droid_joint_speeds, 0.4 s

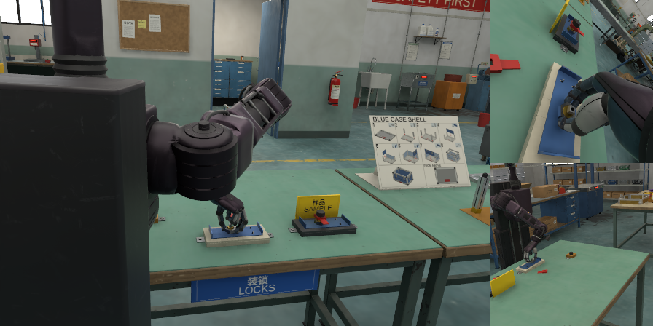R joints 103 21 -139 98 87 -81 166, 469 -188 33, 1 0 -100, -4 -100 0, 22, tips 13 22 104, 19 57 105, 5 56 105, -9 36 47, -18 35 43. Torso joints 654. Base. Camera -447 -228 504, 95 1 -30, 3 -100 5

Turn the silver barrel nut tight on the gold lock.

[0.11, -0.07, -0.15, 0.09, -0.02, 0.15, -0.06, 0.89, -0.006, -0.043, 0.013, 0.001, 0.025, 0.005, 0.001, 0.021, 0.006, 0.000, 0.000, 0.000, 0.000, 0.000, 0.000, -0.002, 0.000, 0.000, 0.000]
